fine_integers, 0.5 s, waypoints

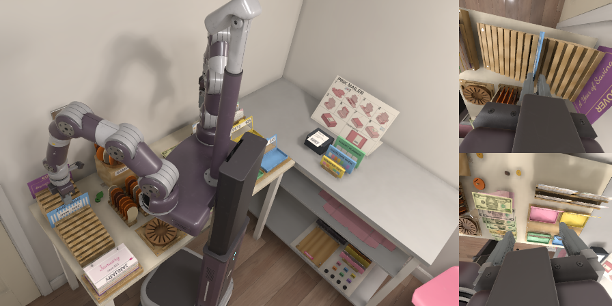R 207 -422 371, 0 1 -100, 1 -100 -1, 94. L 454 246 189, 0 0 -100, 94 -33 0, 12. Base. Camera -369 819 1434, 22 -67 -71, -89 -44 13
20693,-42243,37062,-31361,-131,-13,9400,45410,24611,18864,-25591,-18177,-53,1176,0,0,0

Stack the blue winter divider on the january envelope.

20688,-42217,37079,-31364,-130,-8,9400,45381,24713,16453,-25577,-18174,-16,0,7,1,0
